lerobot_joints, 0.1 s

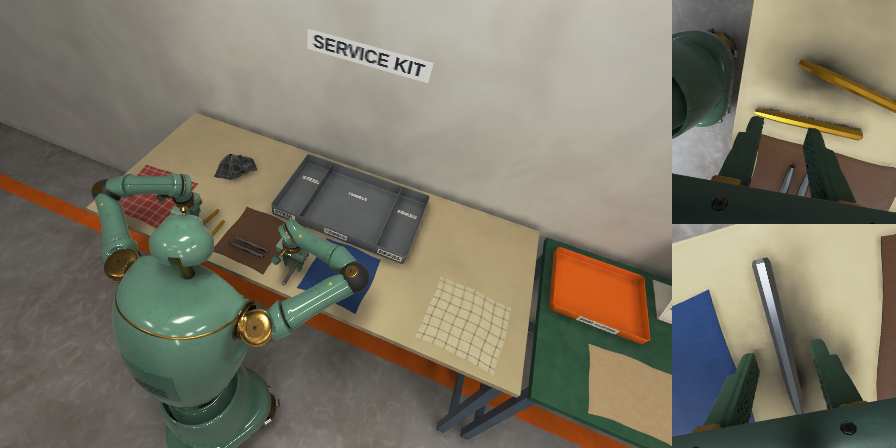R joints 136 46 -113 125 -103 93 -133, 453 -184 31, 0 0 -100, 3 100 0, 46. L joints 120 54 -74 129 160 -133 38, 413 214 117, 1 1 -100, 100 1 1, 36. Torso joints 157. Base. Camera -242 -561 1287, 59 19 -78, 38 -92 7
{"right_j1.pos": 135.8, "right_j2.pos": 45.7, "right_j3.pos": -112.7, "right_j4.pos": 124.6, "right_j5.pos": -103.0, "right_j6.pos": 93.3, "right_j7.pos": -132.5, "right_grip.pos": 42, "left_j1.pos": 119.5, "left_j2.pos": 54.2, "left_j3.pos": -74.1, "left_j4.pos": 129.3, "left_j5.pos": 159.9, "left_j6.pos": -132.7, "left_j7.pos": 37.8, "left_grip.pos": 33, "t1.pos": 157.3, "forward.pos": 0.0, "left.pos": 0.0, "turn_left.pos": 0.0}

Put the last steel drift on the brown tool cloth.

{"right_j1.pos": 134.9, "right_j2.pos": 45.6, "right_j3.pos": -112.9, "right_j4.pos": 124.9, "right_j5.pos": -103.7, "right_j6.pos": 92.6, "right_j7.pos": -131.8, "right_grip.pos": 37, "left_j1.pos": 119.5, "left_j2.pos": 54.2, "left_j3.pos": -74.1, "left_j4.pos": 129.3, "left_j5.pos": 159.9, "left_j6.pos": -132.7, "left_j7.pos": 37.8, "left_grip.pos": 33, "t1.pos": 157.3, "forward.pos": 0.0, "left.pos": 0.1, "turn_left.pos": 0.0}
